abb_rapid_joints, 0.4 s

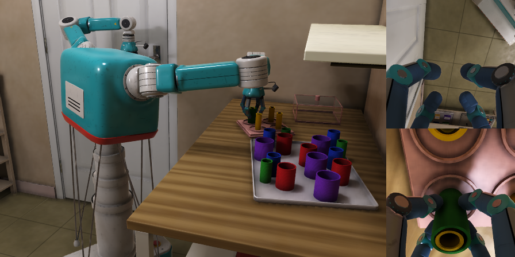R joints 85 70 -73 100 -82 88 31, 487 -308 51, 0 0 -100, -96 -29 0, 27, tips 0 -20 122, 20 0 122, 0 20 122, -20 0 122. L joints 142 108 -118 131 -65 94 -45, 302 385 161, -1 0 -100, 0 -100 0, 31, tips 0 23 123, 22 0 123, 0 -22 123, -22 0 123. Torso joints 330. Base. Camera -526 -1282 474, 56 76 -33, 81 -59 1
T_ROB_R: MoveAbsJ [84.9,70.0,-73.3,99.9,-82.5,87.5,31.0], vmax, fine, tool0;
T_ROB_R: g_MoveTo 26.7;
T_ROB_R: Set_thumb [0.0,-19.6,122.1];
T_ROB_R: Set_index [19.7,0.0,122.4];
T_ROB_R: Set_middle [0.0,20.5,122.2];
T_ROB_R: Set_ring [-20.2,0.0,122.2];
T_ROB_L: MoveAbsJ [141.7,108.5,-117.8,131.1,-64.9,93.7,-44.9], vmax, fine, tool0;
T_ROB_L: g_MoveTo 31.4;
T_ROB_L: Set_thumb [0.0,22.6,122.9];
T_ROB_L: Set_index [22.2,0.0,122.9];
T_ROB_L: Set_middle [0.0,-22.2,122.9];
T_ROB_L: Set_ring [-22.2,0.0,122.9];
Set_torso [329.9];
Set_base [0.0,0.0,0.0];

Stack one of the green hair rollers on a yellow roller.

T_ROB_R: MoveAbsJ [86.9,70.7,-72.1,99.4,-80.6,90.1,30.7], vmax, fine, tool0;
T_ROB_R: g_MoveTo 36.5;
T_ROB_R: Set_thumb [0.0,-23.8,122.2];
T_ROB_R: Set_index [25.1,0.0,122.4];
T_ROB_R: Set_middle [0.0,24.8,122.3];
T_ROB_R: Set_ring [-24.4,0.0,122.3];
T_ROB_L: g_MoveTo 31.9;
T_ROB_L: Set_thumb [0.0,22.7,122.9];
T_ROB_L: Set_index [23.1,0.0,122.6];
T_ROB_L: Set_middle [0.0,-23.1,122.6];
T_ROB_L: Set_ring [-23.0,0.0,122.6];
